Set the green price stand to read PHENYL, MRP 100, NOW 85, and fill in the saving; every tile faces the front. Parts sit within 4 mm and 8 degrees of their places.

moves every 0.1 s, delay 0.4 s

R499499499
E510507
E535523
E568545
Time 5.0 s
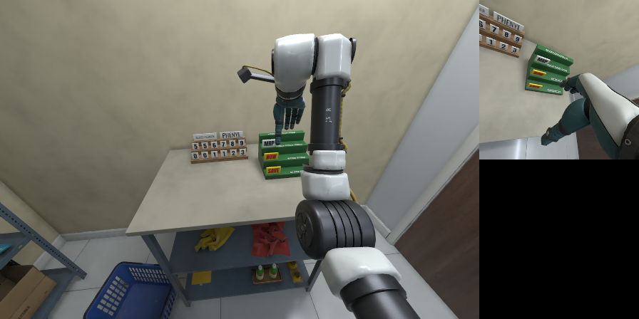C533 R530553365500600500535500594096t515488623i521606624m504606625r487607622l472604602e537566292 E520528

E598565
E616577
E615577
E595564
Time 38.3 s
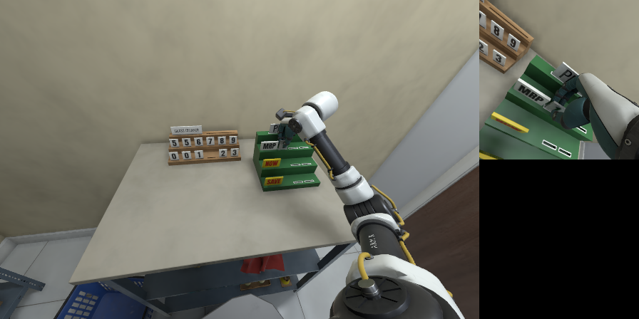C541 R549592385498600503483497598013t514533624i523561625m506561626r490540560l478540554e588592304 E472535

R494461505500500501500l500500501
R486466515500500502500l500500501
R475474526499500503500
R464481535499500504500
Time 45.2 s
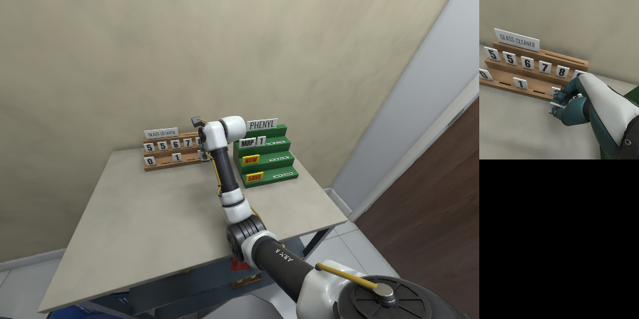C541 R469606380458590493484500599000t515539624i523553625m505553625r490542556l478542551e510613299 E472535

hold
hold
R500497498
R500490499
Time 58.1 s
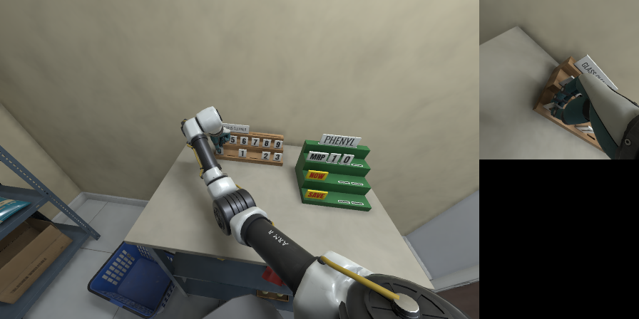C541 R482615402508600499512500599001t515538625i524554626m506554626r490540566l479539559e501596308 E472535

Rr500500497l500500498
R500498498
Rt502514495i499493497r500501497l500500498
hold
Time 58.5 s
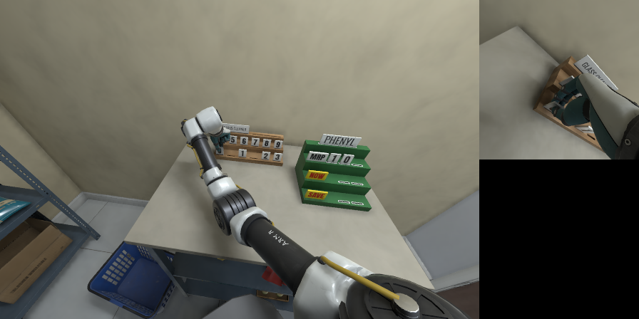C541 R482615402508600499512500599000t515540624i523554625m506554625r490540562l479540556e501596308 E472535

hold
R500492498r500501498l500501498
R500486498
R502479498
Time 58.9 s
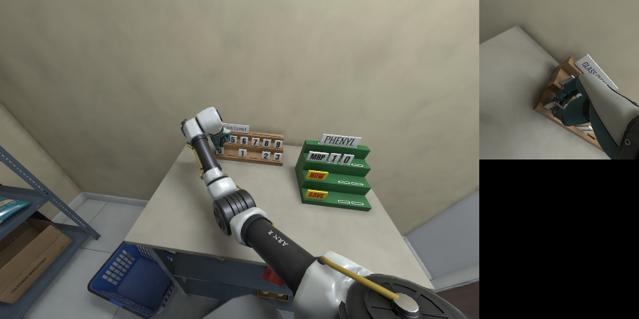C541 R482615401508600499512500599000t515539624i524554625m506554625r490541559l479540553e501596308 E472535

R506476498r500501499l500501499
R511470498
R515466498
R516465497
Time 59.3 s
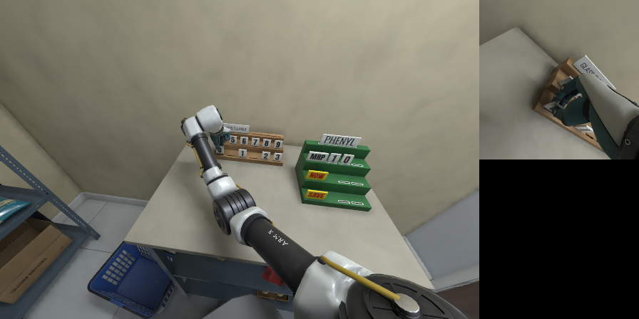C541 R482612401508600499512500599000t515539624i524553625m506554625r490542557l478541551e501595309 E472535

R515467497
R511474497
R508480498
hold
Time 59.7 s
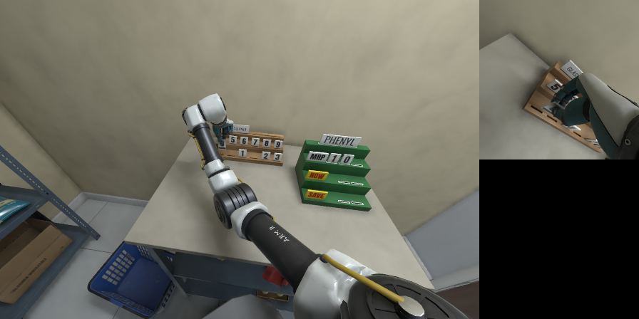C541 R487600401508600499512500599000t515539624i524553625m506554625r490542556l478542551e503591312 E472535

R501495499
hold
hold
R500498498 B500500496
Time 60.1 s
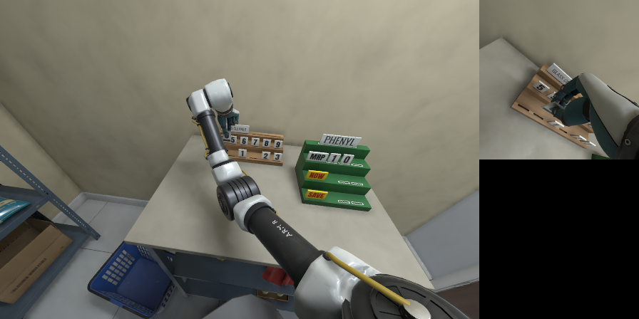C541 R491592400508600499512500599000t515539624i524553625m506554625r490542556l478542551e504588314 E472535

B500500484
B500500467
B500500451
B500500440
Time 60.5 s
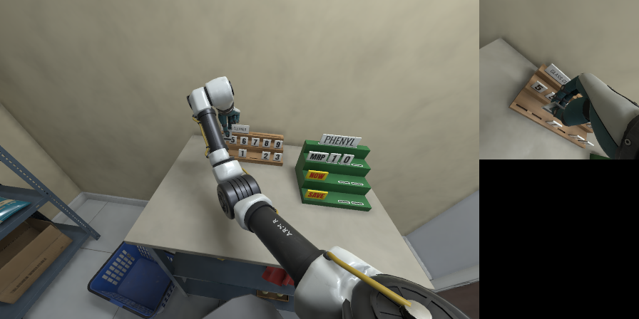C541 R492591400508600499512500599000t515539624i524553625m506554625r490542556l478542551e504588314 E472535

B500500434
B500500434
B501500437
B501500445
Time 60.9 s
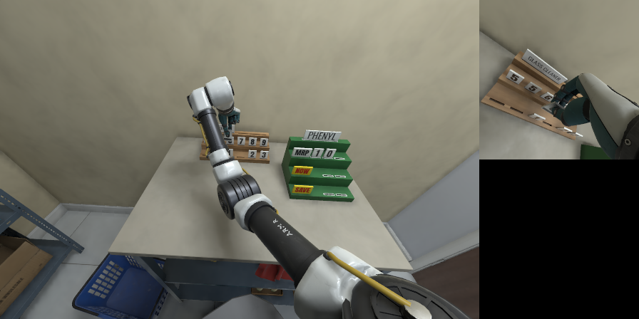C541 R492591400508600499512500599000t515539624i524553625m506554625r490542556l478542551e504588314 E472535

B500500458
B500500476
hold
hold
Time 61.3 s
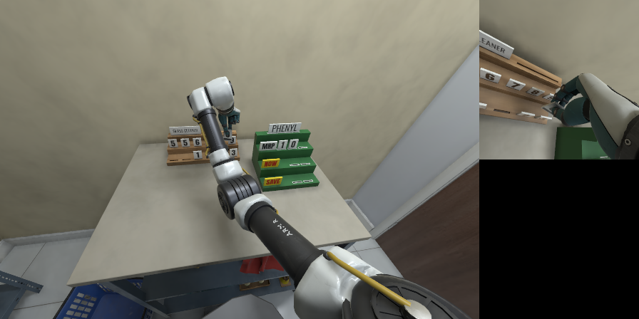C541 R492591400508600499512500599000t515539624i524553625m506554625r490542556l478542551e504588314 E472535

hold
hold
hold
R502491499
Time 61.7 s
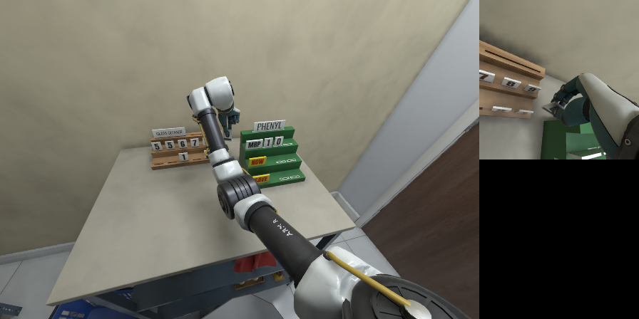C541 R491591400508600499512500599000t515539624i524553625m506554625r490542556l478542551e504588314 E472535

R504483501500499500500
R511473505501498500500
R521469509501497500500
R534465514501495500500
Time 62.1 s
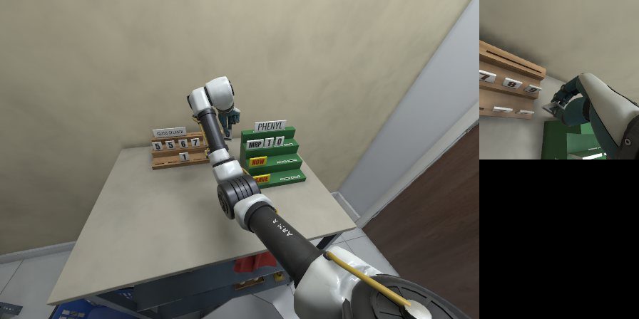C541 R492591400508600499512500599000t515539624i524553625m506554625r490542556l478542551e504588314 E472535

R543465516501493500500
R552466514501492500500
R556469509501491500500t501514495i498492497
R558473502502490500500
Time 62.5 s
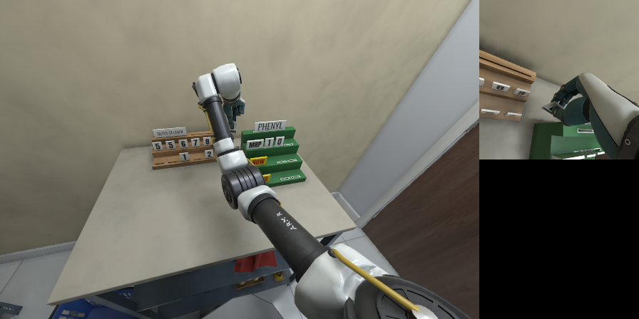C541 R500579404508600500507499600000t515539624i524553625m506554625r490542556l478542551e509580320 E472535

R560476495502490501500
R560483486502490501500
R560490479502490500500
R556500472501491500500
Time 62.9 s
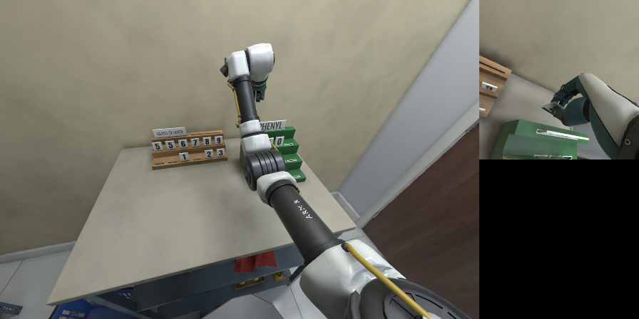C541 R522568409508600502495498600000t514539624i524553625m506554625r490542556l478542551e524573326 E472535

R550508468501492500500
R538519471501493500500
R525529477500495500500
R512536486
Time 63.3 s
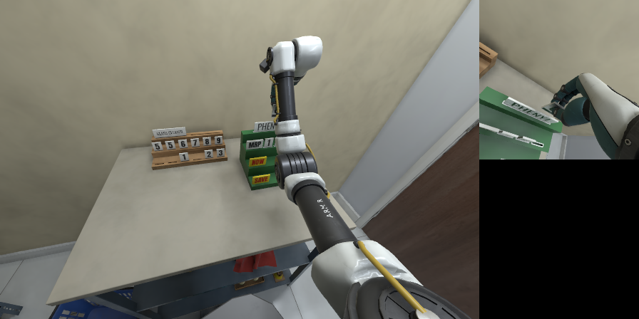C541 R546564402507600506481495598000t514539624i524553625m506554625r490542556l478542551e547578326 E472535

R503537494
R499531498
R499522499
R500510499
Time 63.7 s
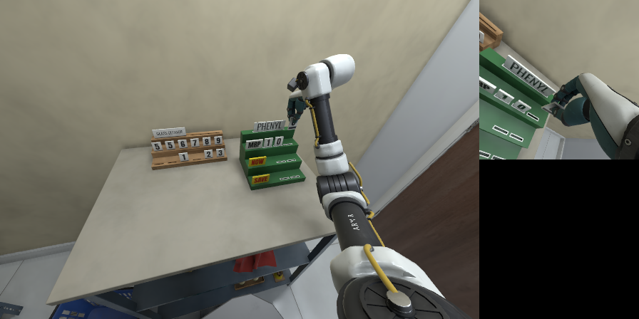C541 R557575393507599507474495596000t514539624i524553625m506554625r490542556l478542551e575587315 E472535

hold
hold
hold
R499500499
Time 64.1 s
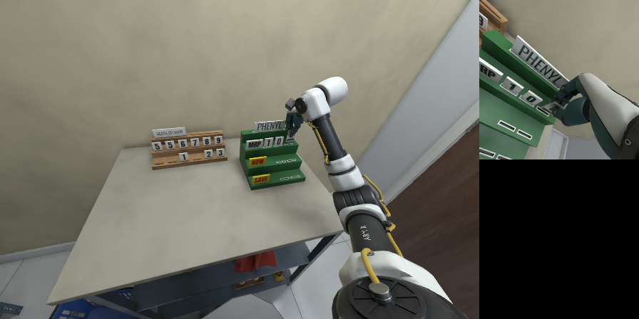C541 R557585393507600507474495597000t514539624i524553625m506554625r490542556l478542551e582590309 E472535

R499502500500501500500
R498503500499502500500
R498503500499502500500
R498504500499502500500
R499504499
R499505499
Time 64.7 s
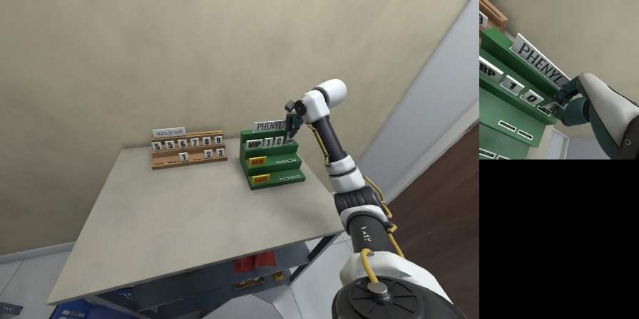C541 R557586393507600507475495597000t514539624i524553625m506554625r490542556l478542551e581591310 E472535

R500504499
R500504498
R499504498
R499504499
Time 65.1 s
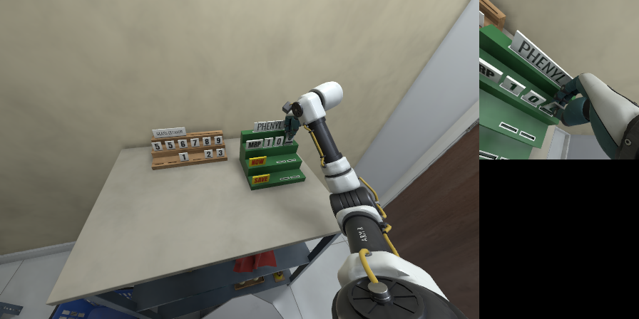C541 R557589394507600505477497597000t514539624i524553625m506554625r490542556l478542551e580592309 E472535

R499503499
R500502499
R500500498
hold
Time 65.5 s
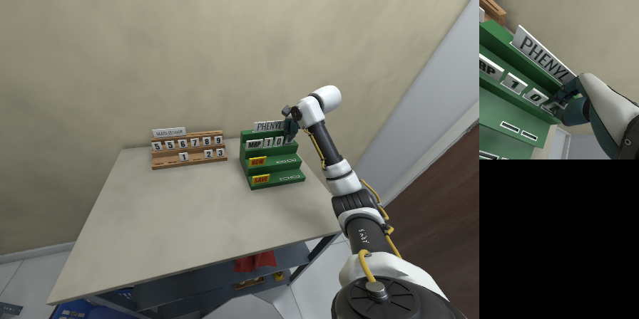C541 R557591394507600505477497597000t514539624i524553625m506554625r490542556l478542551e581593308 E472535

hold
hold
Rt501507497i499496498m500496498
Rt499500500i500499500m500499500
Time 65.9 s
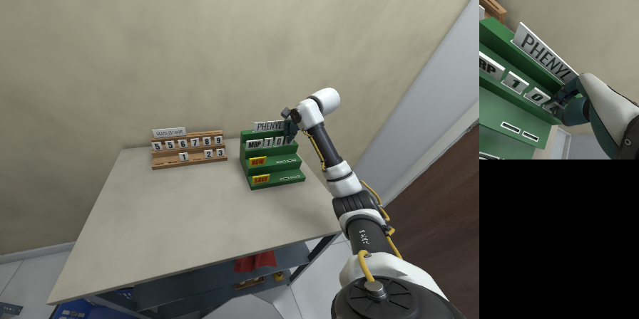C541 R557592394507600505477496597000t514539624i524553625m506554625r490542556l478542551e582593308 E472535

Rt500498500i500502500m500502500
Rt500496500i500505500m500505500
hold
Ri500504500m500504500r500500501l500500501
Rr500500503l500498504
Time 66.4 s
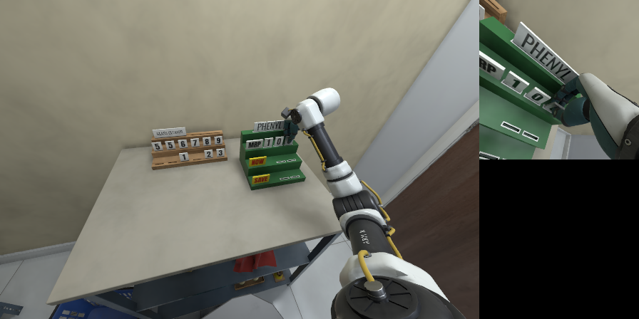C541 R557592394507600505477496597001t514538624i524553625m506554625r490542556l478542551e582593308 E472535

Rt501499500i500502500r500499504l501497504
R499491498t501496500i500504500m500504500r500498507l501499503
R500479497r500500504
R496468497r500500503l500500502
